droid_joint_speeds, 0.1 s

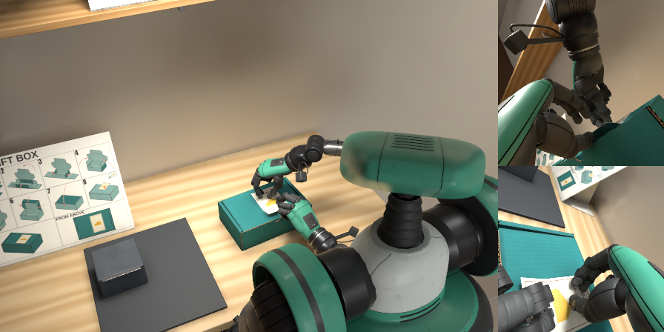R joints 78 36 -83 87 78 -39 -2, 578 -16 951, 12 14 -98, 60 78 18, 10, tips 15 34 124, 23 59 125, 7 59 125, -10 41 66, -22 39 59. L joints 29 8 -73 90 -79 -86 86, 496 -31 961, 89 28 -37, -37 -5 -93, 18, tips 15 -30 125, 24 -62 125, 7 -62 125, -10 -40 66, -21 -39 60. Torso joints 298. Base. Camera -410 470 1912, 72 -32 -61, -43 -90 -4

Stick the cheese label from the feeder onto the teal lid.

[-0.01, 0.05, 0.00, 0.09, -0.04, 0.00, 0.05, 0.87, 0.000, 0.000, 0.000, 0.000, 0.000, 0.000, 0.000, 0.000, 0.000, 0.000, 0.000, 0.000, 0.000, 0.000, 0.000, -0.11, -0.01, -0.08, 0.31, -0.11, -0.14, -0.27, 0.80, 0.000, 0.000, 0.000, 0.000, 0.000, 0.000, 0.000, 0.000, 0.000, 0.000, 0.000, 0.000, 0.000, 0.000, 0.000, 0.000, 0.000, 0.000, 0.00]
